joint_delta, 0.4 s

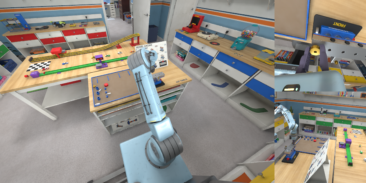R joints -5 52 -44 80 17 75 85, 627 -199 137, 0 0 -100, 47 -88 0, 24. Torso joints 470. Base. Camera 13 157 695, 62 -24 -75, -35 -93 0

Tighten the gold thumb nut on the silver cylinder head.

R432553349530602570929491 B500500500
